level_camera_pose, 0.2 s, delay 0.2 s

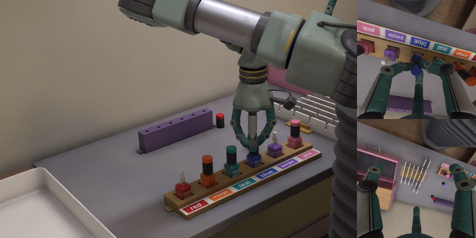R 414 317 1237, 0 100 0, -92 0 -40, 142, tips 0 -82 147, 71 41 147, -71 41 147. L 134 541 1056, 0 100 0, -17 0 -98, 16, tips 0 16 146, 10 -14 145, -15 -1 145. Base. Camera 616, -3 41 91, 100 6 0
R604579559500600500408500460142t500500500i500500500m500500500 L533635514500600500483500402016t500500500i500500500m500500500 B500500500

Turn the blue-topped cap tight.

L534635514500600500482500402023t500504500i504498500m496498500
